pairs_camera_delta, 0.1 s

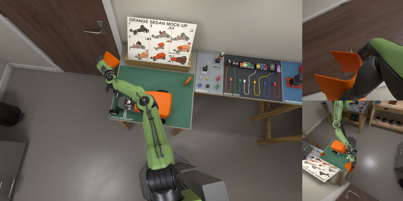R -290 -233 1259, 8 -41 91, -79 -59 -20, 82, tips 14 -2 125, 21 95 127, 4 95 126, -13 92 122. Base. Camera 2220, 0 -26 -97

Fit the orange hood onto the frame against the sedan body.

position x=+19 y=-5 z=+0 rotation rx=+1.5 ry=+2.3 rz=+9.2 grip=-15 thumb thumb_x=-2 thumb_y=+17 thumb_z=+1 index index_x=+0 index_y=-3 index_z=+0 middle middle_x=+0 middle_y=-11 middle_z=+0 ring ring_x=+0 ring_y=-2 ring_z=+0 | base forward=+0 left=+0 turn_left=+0.0
